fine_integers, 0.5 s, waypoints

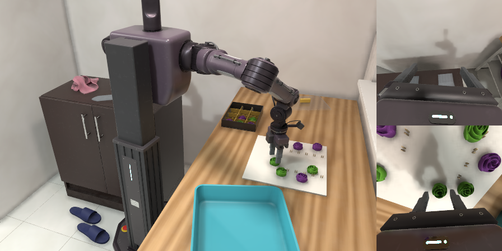R 172 -510 48, 0 0 -100, -77 -64 0, 54. L 570 345 234, 73 18 -66, 8 -98 -18, 110. Base. Camera -956 -776 809, 75 46 -48, 51 -86 -2
17165,-51028,4846,-28458,13290,-20,5378,57038,34466,23360,-26951,24,-11893,11000,0,0,0

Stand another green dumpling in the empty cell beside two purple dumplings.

17205,-51141,2916,-28496,13306,-88,4463,57086,34416,23352,-26949,26,-11888,11000,3,3,-1
